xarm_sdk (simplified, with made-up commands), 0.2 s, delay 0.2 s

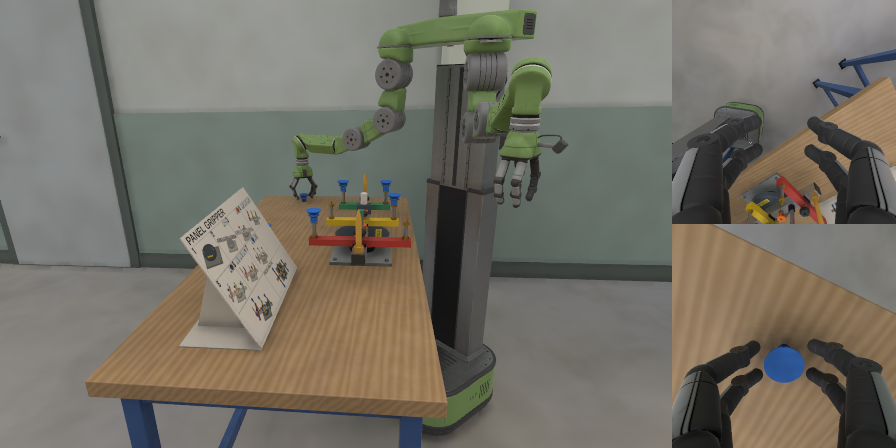R 230 -645 31, 0 0 -100, -95 32 0, 52, tips 18 -34 147, 18 34 147, -18 34 146, -18 -34 147. L 398 525 302, 0 -1 -100, 99 13 0, 50, tips 18 33 147, 18 -33 147, -18 -33 146, -18 33 147. Base. Camera 1284 1024 572, -56 -76 -33, -80 60 -2
right.set_servo_cartesian([230.2, -645.1, 31.4, 179.8, 0.2, -108.9])
right.set_gripper_position(351)
right.move_thumb(18.1, -33.8, 147.0)
right.move_index(18.4, 34.3, 146.7)
right.move_middle(-18.4, 34.1, 146.3)
right.move_ring(-18.4, -33.7, 146.7)
left.set_servo_cartesian([398.0, 524.5, 302.3, -179.8, 0.3, 97.5])
left.set_gripper_position(338)
left.move_thumb(18.2, 33.4, 146.6)
left.move_index(18.4, -32.8, 146.6)
left.move_middle(-18.4, -33.0, 146.3)
left.move_ring(-18.4, 33.1, 146.5)
base.move(0.0, 0.0, 0.0)

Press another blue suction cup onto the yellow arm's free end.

right.set_servo_cartesian([229.3, -645.1, 31.3, 180.0, 0.0, -108.9])
right.set_gripper_position(312)
right.move_thumb(18.1, -30.3, 146.5)
right.move_index(18.4, 30.3, 146.2)
right.move_middle(-18.4, 31.1, 146.8)
right.move_ring(-18.4, -29.7, 146.2)
left.set_servo_cartesian([397.9, 525.1, 302.1, -179.8, 0.4, 97.5])
left.set_gripper_position(339)
left.move_thumb(18.6, 33.4, 147.2)
left.move_middle(-18.4, -33.3, 146.3)
left.move_ring(-18.4, 32.6, 147.1)
